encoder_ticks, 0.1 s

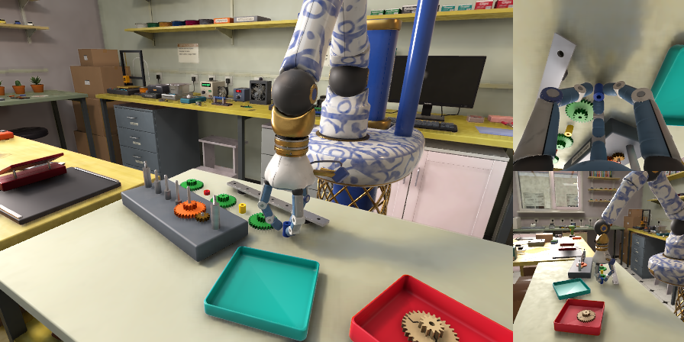R joints -12 37 -5 110 5 34 12, 495 57 23, -1 0 -100, 99 -16 -1, 18, tips 0 -18 145, 14 8 144, -14 8 144. Torso joints 567. Camera 945 296 327, -77 -53 -36, -57 82 1
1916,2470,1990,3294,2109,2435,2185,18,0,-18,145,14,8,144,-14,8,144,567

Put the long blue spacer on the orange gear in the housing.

1916,2470,1990,3294,2109,2435,2185,23,0,-19,147,16,10,146,-16,9,146,567
